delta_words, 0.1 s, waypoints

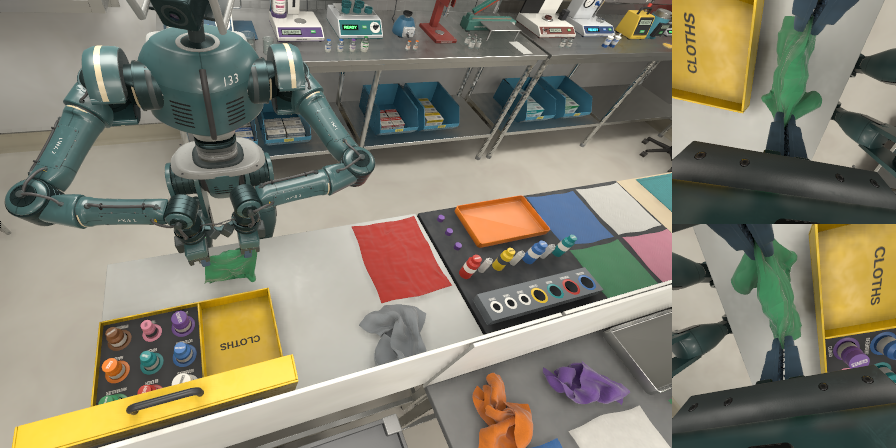R -249 825 506, 7 100 4, 33 1 -94, 4. L -143 825 542, -5 100 -2, -31 0 95, 3. Base. Camera 961, 10 77 63, 99 -13 0

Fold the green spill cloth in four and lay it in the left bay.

R right 0 tipaway 0 close 1 L right 0 tipaway 0 close 2 B500492500
